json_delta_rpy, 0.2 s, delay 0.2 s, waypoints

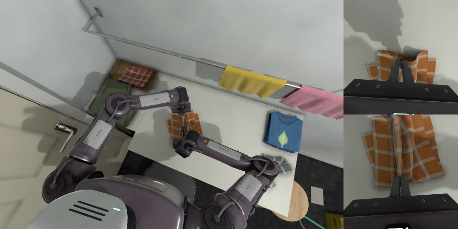R 360 -82 49, 34 9 -94, 24 -97 0, 2. L 529 -34 45, 0 -1 -100, 24 -97 0, 9. Base. Camera 215 -129 988, 29 16 -94, 23 -97 -9

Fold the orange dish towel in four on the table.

{"right": {"position": {"x": -0.5, "y": -0.5, "z": -0.8}, "rotation": {"roll": -0.2, "pitch": -0.2, "yaw": 0.5}, "grip": 0.00}, "left": {"position": {"x": -0.2, "y": 0.4, "z": -0.7}, "rotation": {"roll": -0.1, "pitch": 0.0, "yaw": 0.6}, "grip": 0.01}, "base": {"forward": -0.1, "left": -0.2, "turn_left": 0.0}}
